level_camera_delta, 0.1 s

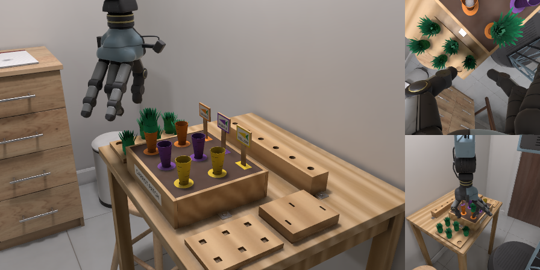R -182 308 873, 0 100 0, -34 0 -94, 62, tips 0 -44 176, 30 125 157, 0 41 178, -30 125 157. Camera 472, 0 42 91, 100 0 0

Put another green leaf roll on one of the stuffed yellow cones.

R491542512500501500501t500499500i500500501m500500500r500500500
